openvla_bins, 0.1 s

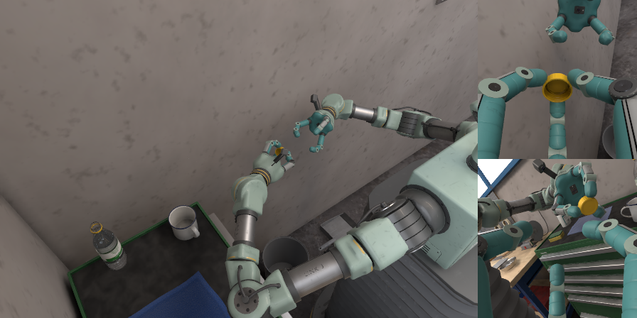R 227 -68 1167, -52 53 -67, -47 48 74, 59, tips 0 -37 146, 33 19 146, -33 19 146. L 129 -21 1124, 43 -47 77, 90 29 -33, 26, tips 0 21 147, 18 -11 147, -19 -11 146. Camera 1041, -4 -66 -75

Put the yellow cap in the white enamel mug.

137 127 130 128 128 128 107 128 128 128 128 128 128 128 128 128 113 134 127 118 118 123 20 128 128 128 128 128 128 128 128 128
